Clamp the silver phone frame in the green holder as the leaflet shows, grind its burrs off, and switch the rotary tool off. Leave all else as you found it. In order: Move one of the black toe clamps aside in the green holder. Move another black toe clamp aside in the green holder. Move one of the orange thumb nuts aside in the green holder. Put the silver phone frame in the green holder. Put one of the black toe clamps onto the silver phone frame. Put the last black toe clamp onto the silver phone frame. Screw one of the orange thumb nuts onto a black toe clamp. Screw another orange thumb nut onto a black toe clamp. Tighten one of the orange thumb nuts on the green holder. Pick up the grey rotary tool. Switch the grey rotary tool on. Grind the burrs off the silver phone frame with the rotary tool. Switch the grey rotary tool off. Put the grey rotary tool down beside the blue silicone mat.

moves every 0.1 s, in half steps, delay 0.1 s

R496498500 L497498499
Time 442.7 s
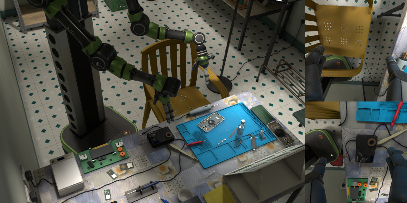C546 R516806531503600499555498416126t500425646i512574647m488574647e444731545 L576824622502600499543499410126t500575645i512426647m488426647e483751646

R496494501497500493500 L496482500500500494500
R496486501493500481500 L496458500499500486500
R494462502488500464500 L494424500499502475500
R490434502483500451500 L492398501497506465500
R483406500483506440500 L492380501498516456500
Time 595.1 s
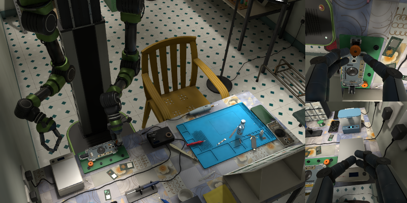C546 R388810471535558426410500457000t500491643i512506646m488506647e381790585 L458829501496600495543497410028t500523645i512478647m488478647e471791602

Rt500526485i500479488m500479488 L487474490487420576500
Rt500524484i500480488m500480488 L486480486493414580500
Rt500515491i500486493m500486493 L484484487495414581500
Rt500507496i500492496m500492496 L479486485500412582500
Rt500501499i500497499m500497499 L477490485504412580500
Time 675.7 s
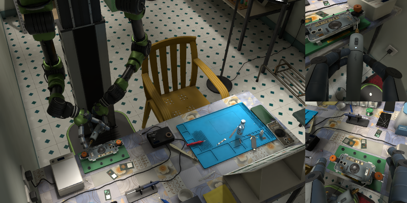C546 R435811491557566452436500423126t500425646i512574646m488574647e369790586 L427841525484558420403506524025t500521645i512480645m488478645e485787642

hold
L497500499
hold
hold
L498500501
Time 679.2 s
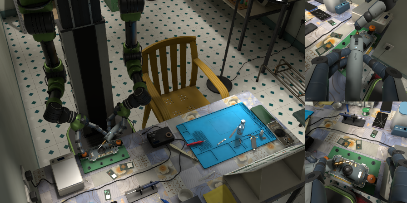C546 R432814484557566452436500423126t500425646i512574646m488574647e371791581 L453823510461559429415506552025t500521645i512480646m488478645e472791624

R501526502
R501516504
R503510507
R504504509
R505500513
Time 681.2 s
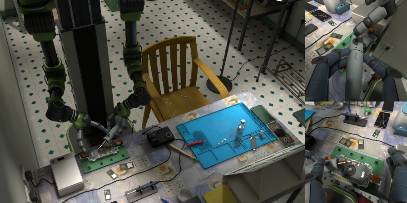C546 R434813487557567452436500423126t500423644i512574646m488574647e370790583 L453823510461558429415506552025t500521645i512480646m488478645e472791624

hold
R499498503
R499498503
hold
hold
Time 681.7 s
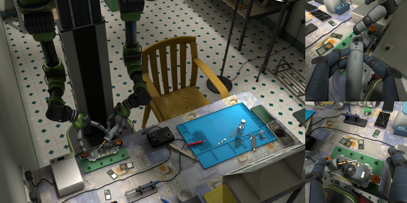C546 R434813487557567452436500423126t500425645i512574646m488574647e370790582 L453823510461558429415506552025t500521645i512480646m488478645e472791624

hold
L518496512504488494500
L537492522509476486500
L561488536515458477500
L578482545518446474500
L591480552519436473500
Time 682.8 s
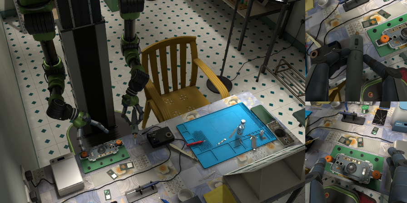C546 R433814490553568449430501428126t500425645i512574646m488574647e369790586 L482820524522574437403524494025t500521645i512480646m488478645e467787642

R471514559507544506500 L613490552503418486500
R471514559509544505500 L615494552499418487500
R471518559509544505500 L616496549495418487500
R471522557506542504500 L616498549493418488500
R474538553506538504500 L616500549489418487500
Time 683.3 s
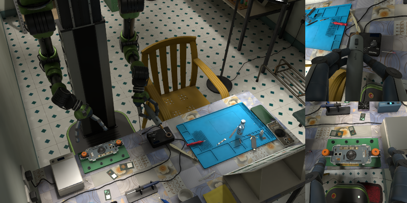C546 R427817501533573440412501453126t500425645i512574646m488574647e359783603 L506818535558572462424532444025t500521645i512480646m488478645e465785648

R477554546503534503500 L617500551485418489500
R484572530503524503500 L617504553482418486500
R492582518 L618508555480420487500
R496586506500506500500 L621514558476422484500
R499586503 L625516561474424482500
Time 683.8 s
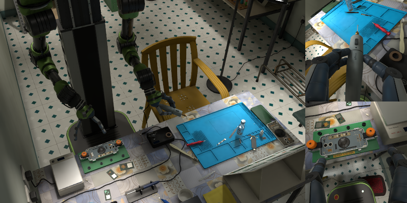C546 R423830508520575437405500470126t500425645i512574646m488574647e346777607 L530819546577564494470528409025t500521645i512480646m488478645e462785646

R498580501 L627520566470426479500
R501570502 L628522568468428478500
R501560502 L623524566470436479500
R501548502 L614526560473444481500
R500530500 L600536551482456486500
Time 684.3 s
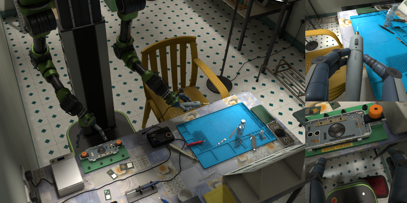C546 R423845508520575437404500471126t500425645i512574646m488574647e346779605 L556823560580556522521508403025t500521645i512480646m488478645e459788637

L584548544492466490500
L566556532499476498500
R498500501 L551558525506484504500
L537552518507488506500
L525542514507492506500
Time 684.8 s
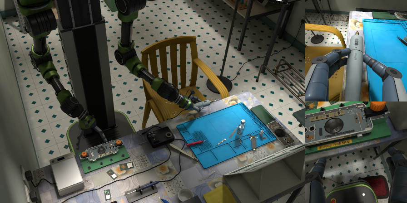C546 R423848508520575437404500471126t500425645i512574646m488574647e347779605 L571833568576554536541503409025t500521645i512480646m488478645e462790627

L514526508
L506512504503498503500i500524490m500526489
hold
hold
hold
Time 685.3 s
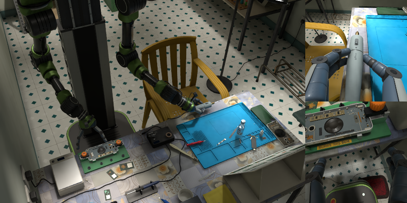C546 R423848508520575437404500471126t500425645i512574646m488574647e347779605 L574837569574555540543507410025t500521645i512481646m488478645e465791623

hold
hold
hold
hold
hold
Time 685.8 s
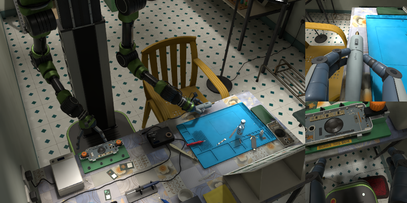C546 R423848508520575437404500471126t500425645i512574646m488574647e347779605 L574837569574555540543507410025t500521645i512481646m488478645e465791623

hold
hold
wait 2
L498500501
L498502501497500499500
L498506501495500498500
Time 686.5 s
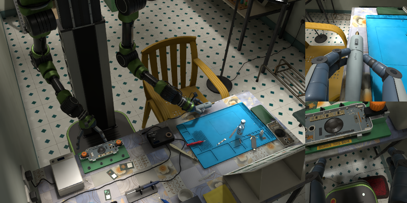C546 R423848508520575437404500471126t500425645i512574646m488574647e347779605 L574837569574555540543507410025t500521645i512481646m488478645e465791623

L498508501
L500508500495502498500
L500510500
L500512500
L498514501
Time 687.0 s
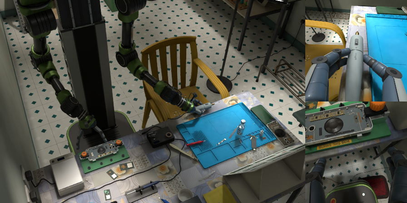C546 R423848508520575437404500471126t500425645i512574646m488574647e347779605 L574839569575555537543504410025t500521645i512481646m488478645e465791624

L498514501
L498512501
L500512500
L500512500
L500510500
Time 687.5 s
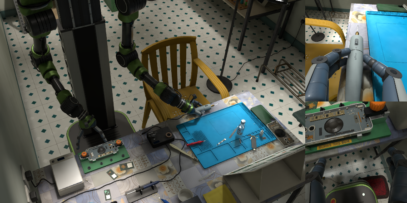C546 R423848508520575437404500471126t500425645i512574646m488574647e347779605 L574842569575555537542503410025t500521645i512481646m488478645e465791623

L498506501
L498504501
L498504501
hold
L498498501
hold
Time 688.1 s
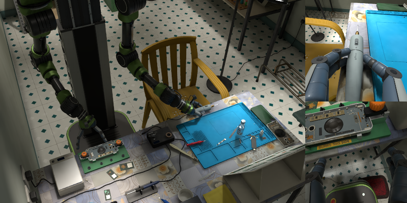C546 R423848508520575437404500471126t500425645i512574646m488574647e347779605 L574843569575555537542503410025t500521645i512480646m488478645e465791623

hold
hold
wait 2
R498474501 L500500500t500484494i500513495m500513496
R496450500 Lt500501500i500501500m500501500
R495426498 Lt500501500i500499500m500499500
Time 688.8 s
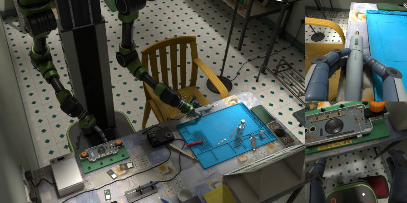C546 R423846508520575437404500471126t500425645i512574646m488574647e347779605 L574843569575555537542503410026t500522645i512480646m488477645e465791623

R494418496500498500500 Lt500502500i500498500m500498500
R494416490 Lt500503500i500496500m500497500
R493416483500496500500 L498496501t500508500i500490500m500492500
R492418473500494500500 L493476498t500510500i500488500m500491500
R491420467500490500500 L487452494t500507500i500492500m500495500
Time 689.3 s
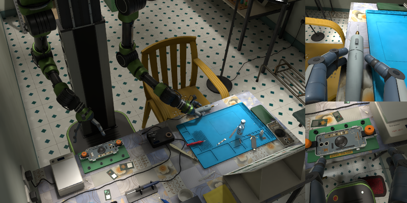C546 R422830506521575437405500469126t500425645i512574646m488574647e348778609 L574843569575555537542503410040t500529645i512473646m488471646e465791623

R492424458500488500500 L479428491m500498500
R491428454500488500500 L469416486m500500501
R492434454501488502500 L461412483
R491440456501488502500 L456412481
R494450462501490502500 L456418481
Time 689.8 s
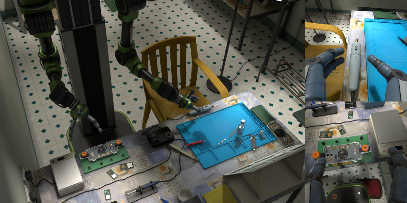C546 R420815498525575439408500462126t500425645i512574646m488574647e359782606 L568828566575555537542503409050t500534645i512467646m488467647e463790627

R494460468500492500500 L456426481
R496474480 L461436483
L464444486m500499500
L471454488
R498498501 L477464490
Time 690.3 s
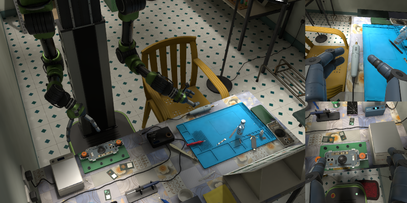C546 R419808493528575441410500457126t500425645i512574646m488574647e365785599 L560815563575555537542503409050t500534645i512467646m488467647e464790630

L484476493
hold
hold
hold
hold
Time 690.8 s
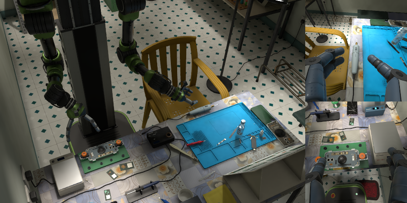C546 R419808493528575441409500458126t500425645i512574646m488574647e365785599 L558811561575555537542503409050t500534645i512467646m488467647e464790630

hold
hold
hold
hold
hold
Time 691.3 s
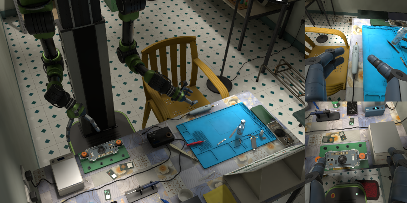C546 R419808493528575441409500458126t500425645i512574646m488574647e365785599 L558811561575555537542503410050t500534645i512467646m488467647e465790630

hold
hold
hold
hold
hold
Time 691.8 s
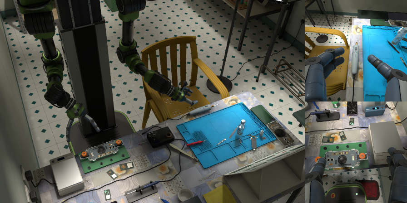C546 R419808493528575441409500458126t500425645i512574646m488574647e365785599 L558811561575555537542503410050t500534645i512467646m488467647e465790630

done
